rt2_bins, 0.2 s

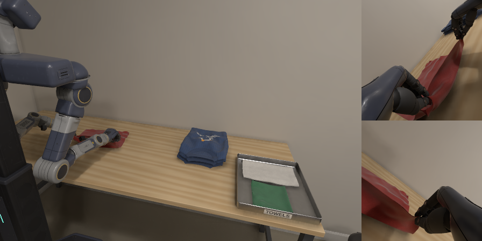R 433 -135 77, 59 2 -81, 81 4 59, 0, tips 15 40 125, 21 51 126, 4 48 126, -13 47 122, -28 49 109. L 428 139 78, 32 -30 -90, -66 61 -44, 0, tips 15 -39 125, 21 -51 126, 5 -44 124, -12 -47 122, -27 -49 110. Base. Camera -624 -799 734, 90 20 -40, 24 -97 4

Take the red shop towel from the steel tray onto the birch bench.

0 111 127 116 128 128 128 254 128 128 128 128 128 128 128 128 128 128 128 128 128 128 128 112 127 116 128 128 128 255 128 128 128 128 128 128 128 128 128 128 128 128 128 128 128 128 128 128
